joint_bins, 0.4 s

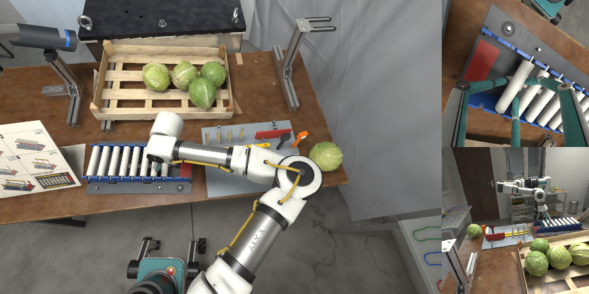R joints 102 43 -101 123 91 -68 -13, 521 -51 56, 0 24 -97, -4 97 24, 43, tips 0 -28 199, 24 15 199, -24 14 199. Torso joints 252. Base. Camera 227 -263 868, 41 -2 -91, 3 -100 3

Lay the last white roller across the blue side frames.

143 135 135 134 141 120 147 68 128 126 128 129 128 128 127 128 128 129 128 128 128
